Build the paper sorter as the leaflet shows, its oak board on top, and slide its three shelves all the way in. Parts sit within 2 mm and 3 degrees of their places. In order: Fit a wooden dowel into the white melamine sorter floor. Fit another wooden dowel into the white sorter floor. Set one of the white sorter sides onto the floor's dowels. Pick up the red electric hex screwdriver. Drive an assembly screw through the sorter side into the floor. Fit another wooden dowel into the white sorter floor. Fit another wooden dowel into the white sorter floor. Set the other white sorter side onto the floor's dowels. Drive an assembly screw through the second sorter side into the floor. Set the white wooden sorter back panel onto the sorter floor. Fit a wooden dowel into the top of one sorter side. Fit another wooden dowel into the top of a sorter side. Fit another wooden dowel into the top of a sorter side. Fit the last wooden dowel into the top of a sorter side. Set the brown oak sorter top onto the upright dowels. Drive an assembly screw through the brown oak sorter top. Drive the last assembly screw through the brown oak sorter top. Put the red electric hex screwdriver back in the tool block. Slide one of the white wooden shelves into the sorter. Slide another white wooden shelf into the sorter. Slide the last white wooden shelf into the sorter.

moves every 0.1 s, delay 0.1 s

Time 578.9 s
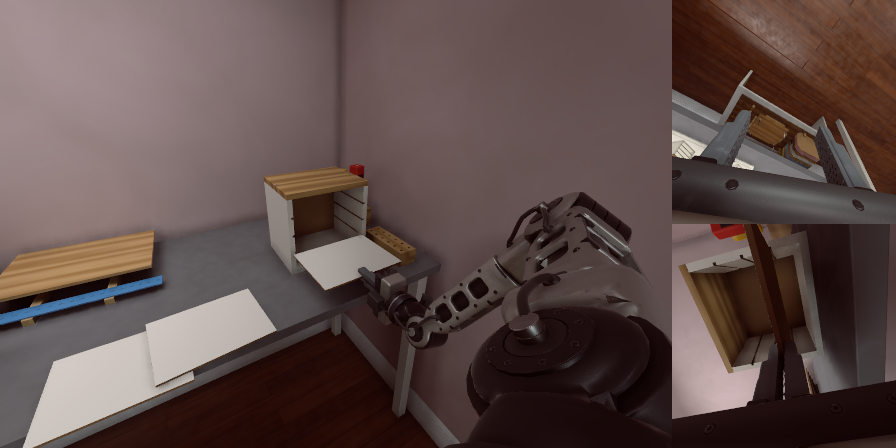C524 R518602398451500587500600500004e578542331 L316573204488599511438501422070e391528174 E448525

R501500504501499501500
R501500503
R502500502500500500500
R502501501
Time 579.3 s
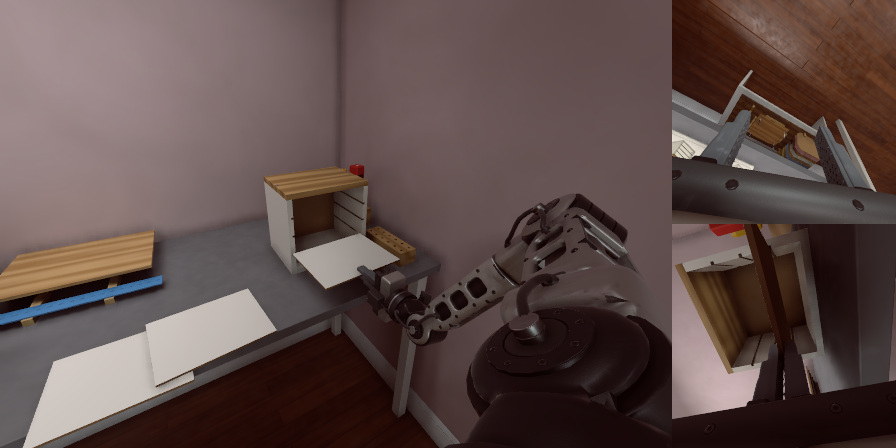C524 R518603400450499586500600501004e577542331 L316573204488599511438501422070e391528174 E448525

R501501501
R500500500
R500498500
R500496500
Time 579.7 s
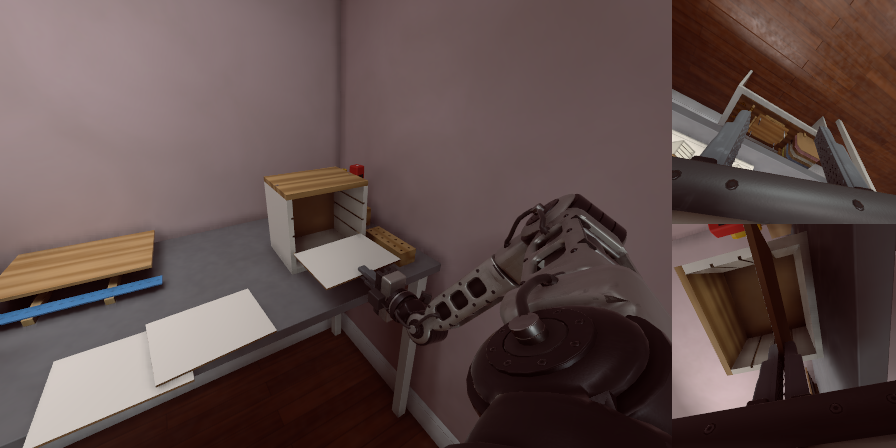C524 R518603401450499587500600501004e577542331 L316573204488599511438501422070e391528174 E448525

R500495500
R500498501
R501500501
R501501502502501500500
